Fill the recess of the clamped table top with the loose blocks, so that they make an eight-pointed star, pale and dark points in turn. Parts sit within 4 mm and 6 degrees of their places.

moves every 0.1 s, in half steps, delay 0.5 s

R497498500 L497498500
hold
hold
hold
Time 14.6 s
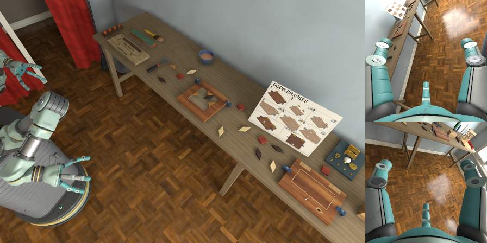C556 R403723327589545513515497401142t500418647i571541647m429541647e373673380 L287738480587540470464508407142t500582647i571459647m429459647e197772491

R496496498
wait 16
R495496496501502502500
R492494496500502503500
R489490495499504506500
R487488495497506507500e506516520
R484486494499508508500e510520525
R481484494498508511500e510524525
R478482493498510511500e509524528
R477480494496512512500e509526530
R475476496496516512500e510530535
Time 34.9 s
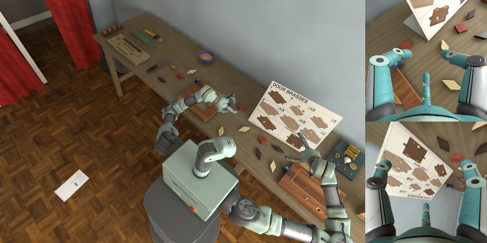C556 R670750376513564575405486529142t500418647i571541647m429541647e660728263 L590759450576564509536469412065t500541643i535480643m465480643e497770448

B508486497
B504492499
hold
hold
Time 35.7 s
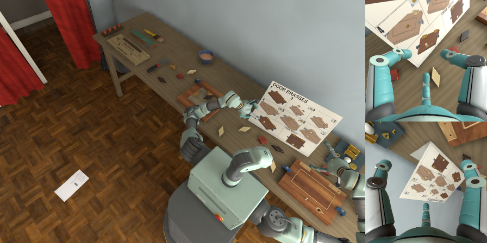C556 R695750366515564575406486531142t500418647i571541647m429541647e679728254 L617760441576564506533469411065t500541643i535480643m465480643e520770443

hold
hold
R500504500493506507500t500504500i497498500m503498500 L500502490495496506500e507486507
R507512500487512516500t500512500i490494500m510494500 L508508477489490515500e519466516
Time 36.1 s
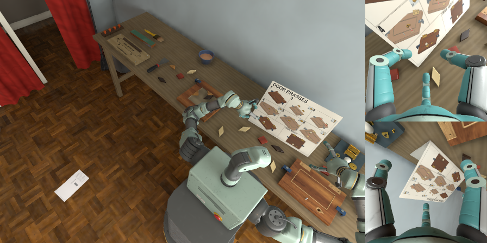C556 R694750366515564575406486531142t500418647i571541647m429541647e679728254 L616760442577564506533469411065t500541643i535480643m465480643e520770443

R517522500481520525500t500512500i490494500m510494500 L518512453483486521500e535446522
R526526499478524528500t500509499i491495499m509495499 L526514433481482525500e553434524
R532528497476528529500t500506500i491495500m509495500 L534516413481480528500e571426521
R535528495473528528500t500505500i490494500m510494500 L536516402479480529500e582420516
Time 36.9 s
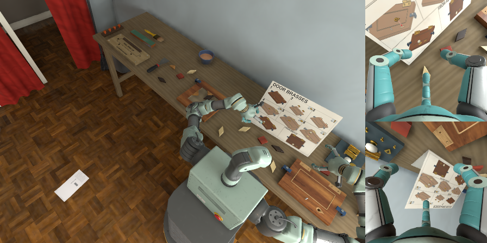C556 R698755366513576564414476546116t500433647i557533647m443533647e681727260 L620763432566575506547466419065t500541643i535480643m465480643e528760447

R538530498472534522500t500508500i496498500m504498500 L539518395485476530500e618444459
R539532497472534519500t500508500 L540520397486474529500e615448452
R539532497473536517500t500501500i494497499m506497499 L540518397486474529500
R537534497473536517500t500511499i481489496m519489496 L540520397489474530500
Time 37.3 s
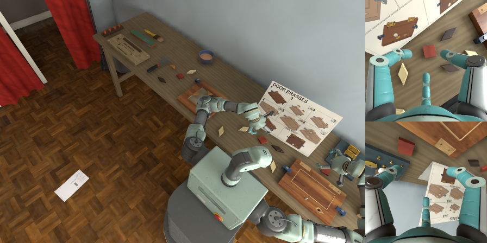C556 R705761365510586550428471564092t500441647i545526647m455526647e683725269 L627767414551586505563467430065t500541643i535480643m465480643e545745447

R536532499471536515500t500504500i496498500m504498500 L539520395489474530500
R538532498470536513500t500502500i506503501m494503501 L539520395492474530500
R535528498471536511500 L537520399492472530500
R532524497471536511500 L535518410493472529500e582486411
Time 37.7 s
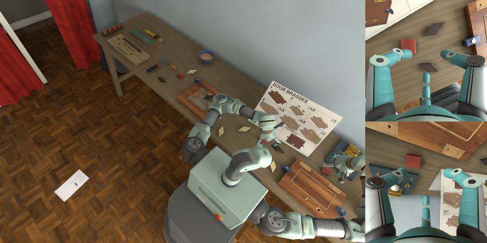C556 R712766364507593535444474579081t500450647i541524647m459524647e684723276 L633770398536593503576473441065t500541643i535480643m465480643e560737442

R523518498473534507500 L527516430494474526500
R516512501476530504500 L517510451496480522500
R506506501484520501500 L507506475498486514500
hold
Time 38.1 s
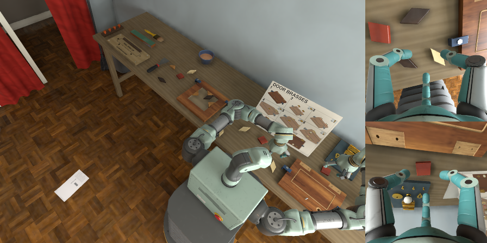C556 R718773363503598518465485592071t500454647i537521646m463521647e684722288 L640774380518598502588485455065t500541643i535480643m465480643e578733429

hold
R496496498500500500500 L497498500500500500500
hold
L497498500
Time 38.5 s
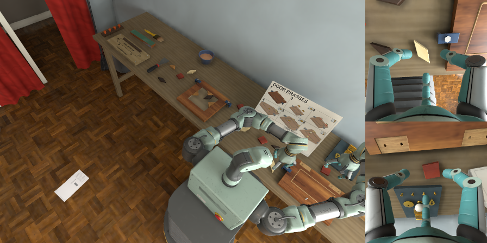C556 R723777363500600501485499599077t500453647i541523647m459523647e682719304 L644777368501600500595499470065t500541643i535480643m465480643e592731414

hold
hold
hold
hold
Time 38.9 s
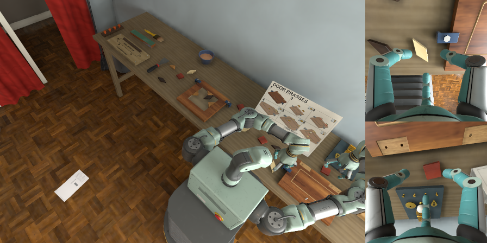C556 R723777362500600500486500599077t500453647i541523647m459523647e682719305 L644778368500600500596500471065t500541643i535480643m465480643e592731413

hold
R482524510t500505497i496498497m504498497 L484524511t500496495i496502494m504502494
R469550519500502500500 L472548519t500495494
R469572519t500506496i495497496m505497496 L472568519t500495494i496502494m504502494
R482570513t500505494i495497494m505497494 L484566511t500497496i496502494m504502494
R492556503t500505494i495497494m505497494 L492554503i496503496m504503496
R496538498t500505494i496498494m504498494 L497538500i496503497m504503497
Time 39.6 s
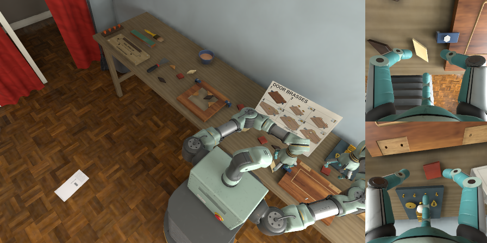C556 R723777363500600500486500599075t500455646i540523646m460523646e682720305 L644778368500600500596500471063t500540642i534480642m466480642e592731414

R496518498i496498494m504498494 L497520500t500498498i496502499m504502499
Ri496498495m504498495 Lt500497497i496502499m504502499
Rt500501499i496498497m504498497 Lt500497498i495502500m505502500
Ri496497499m499500501 Lt500497499i496503500m504503500
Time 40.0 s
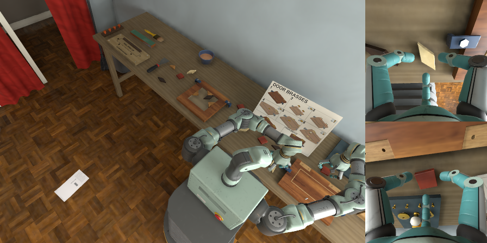C556 R720790365500600500487500599058t500463639i532519639m468519639e682727305 L641790371500600500596500471050t500534636i528484634m472484634e589739417

Rt500499502i500499500m500499500 Li496502500m504503500
R497498500t500502501i497498498m504497498 Lt500498501i496503500m504503500
Rt500504500i496498498m506497497 Lt500495501i496502500m504502500
Rt500505498i495497498m507496497 Lt500500501i500501500m502501500
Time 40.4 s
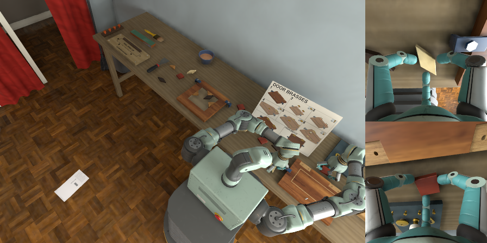C556 R719792365500600500487500599050t500465636i528516633m472516633e682729305 L640792370500600500595500470041t500530632i524486632m476486632e588741417

R497488500t500506497i494497498m507496497 Lt500498499i497502498m503502498
R496474501500498500500i493496497m508495496 L498496501t500495497i493505495m507505495
R491454501506490498500t500507497i492496497m509495496 L498486501t500493497i490506494m509506494
R485440503513480498500t500507497i491495496m509494496 L497472502t500493497i491506494
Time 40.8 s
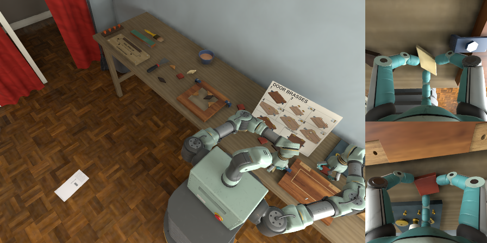C556 R719792365500600500487500599049t500465637i527515633m472516633e682729305 L641792370500600500595500470033t500527633i520488633m480488633e588741417

R472428505521470495500i490495496m510493495 L492454510500494493500i494507495
R459420511525462495500t500508497i490495495m511493495 L487440519500488486500i496507496m505506496
R447414515527460493500 L474430540500482478500t500494496i500505499m501504498e461484549
R440416519528458491500 L465422558499478474500m500504499
R439420521526460489500 L456418577499476471500i501505499
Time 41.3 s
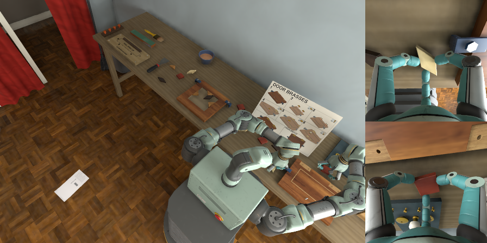C556 R719788366500600502484498599048t500466636i527515633m473516633e682726303 L641792371500600500596500470030t500528633i517488632m483489632e588740417

R439428521527460486500 L451418588498476470500t500492496
R439442521527460486500 L449422591498478470500
R439458521527460486500 L449428591497478471500
R440476519527460483500 L449442591496478469500e398510564
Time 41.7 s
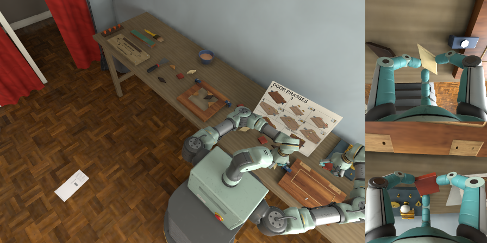C556 R713775368502599516463485592048t500467635i527515633m472516633e684722292 L639782375509600501597492477028t500529633i516488631m485489631e583737424

R440488519526462482500 L449460591494478470500m500505499e393528557
R440496519527462479500 L449480591494478470500e388546549
R439498521527464479500 L449490591494478470500
R439498521526464477500 L449496591493478469500
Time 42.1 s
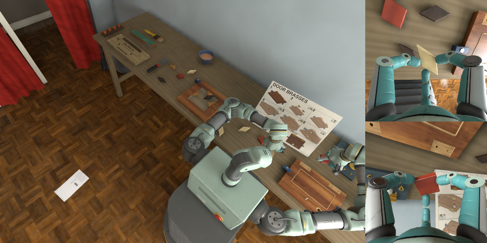C556 R703764372504595532441476577048t500467635i527515633m472516633e684721285 L631769390526596502596474491030t500528633i518489632m484489631e567733438

R439500521524466476500 L449500591491480470500
R439498521525466473500 L449500591491480470500
R439498521527466472500 L451500590491482470500
R444500517527468472500 L453500586488482469500
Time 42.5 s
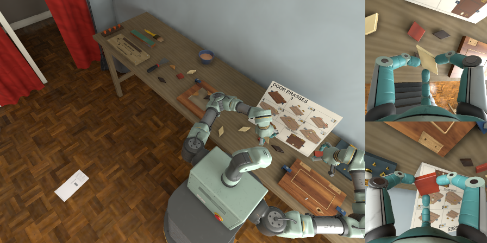C556 R693762376505588548423473557048t500467635i527515633m472516633e684725279 L624762405543590503590457504030t500528633i518489632m483490632e549739447

R448500517525470470500 L456500577488482469500
R460500513524474471500 L465498561488484472500
R471498508522478475500 L475498542490486475500e437552480
R485498503513484484500 L486498522493492483500
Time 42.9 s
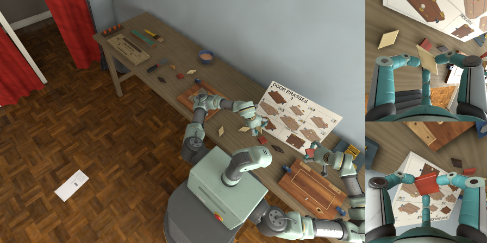C556 R683762380506579561409479537048t500467635i527515633m472516633e684730275 L616762421558581505580442517031t500528633i518489632m482490632e527749450

R493498500
hold
hold
L499498498t500493495i499505499
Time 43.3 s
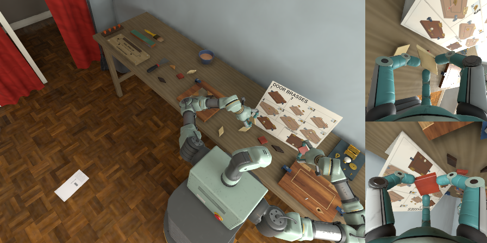C556 R675762383507568573402492518048t500467635i527515633m472516633e683734272 L610762434571570505566431529031t500528633i518489632m482490632e510758448

hold
R499498498 L500498497
R500498497
L500498497
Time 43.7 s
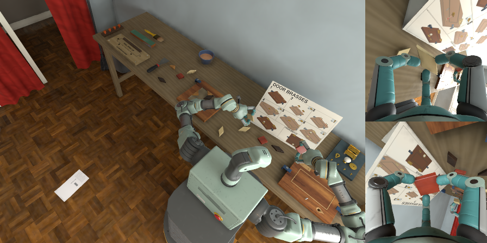C556 R674762384507564576401496512048t500467635i527515633m472516633e683735271 L609762436575566506561428533031t500528633i518489632m482490632e508761447

hold
Ri489495495m512493494
hold
hold
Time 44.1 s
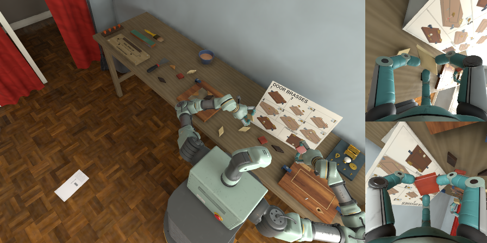C556 R674762384507565576401496512048t500467635i527515633m472516633e683735271 L609762436575566506562428533031t500528632i518488632m482489632e508761447

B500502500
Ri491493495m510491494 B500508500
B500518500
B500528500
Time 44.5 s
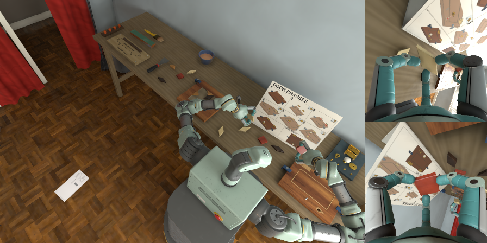C556 R674762384507565576401496512048t500466635i526516633m473516633e683735271 L609762436574566506562428533031t500528632i518488632m482489632e508761447

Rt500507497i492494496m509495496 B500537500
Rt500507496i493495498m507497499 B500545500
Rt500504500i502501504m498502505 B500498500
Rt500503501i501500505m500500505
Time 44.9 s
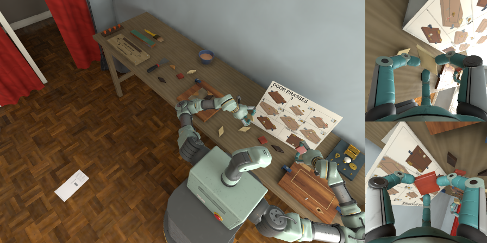C556 R673762384507564576401495512047t500466636i525517633m474516633e680735273 L608762436574567506562428532031t500528632i518488632m482489632e506761449

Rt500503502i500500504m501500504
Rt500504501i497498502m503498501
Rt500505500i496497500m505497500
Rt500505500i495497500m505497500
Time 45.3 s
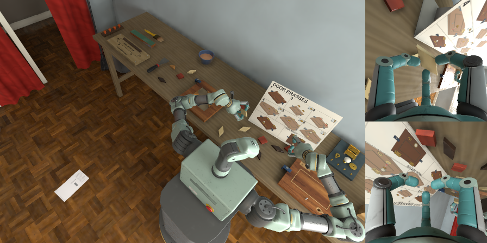C556 R661762397507565576401496512021t500478631i514509628m486508628e671735281 L596762448575566506561428533031t500528632i518488632m482489632e497761458

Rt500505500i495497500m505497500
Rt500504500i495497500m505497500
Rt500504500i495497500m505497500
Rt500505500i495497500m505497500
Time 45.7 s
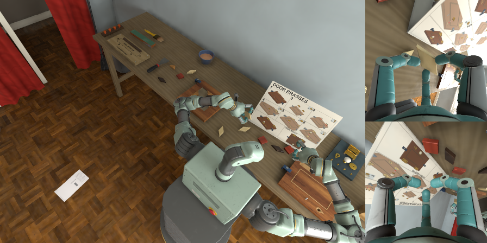C556 R672763386506563577401494513018t500482633i515509633m486508633e677735277 L606760437574567507563428531031t500528632i518488632m482489632e502761453

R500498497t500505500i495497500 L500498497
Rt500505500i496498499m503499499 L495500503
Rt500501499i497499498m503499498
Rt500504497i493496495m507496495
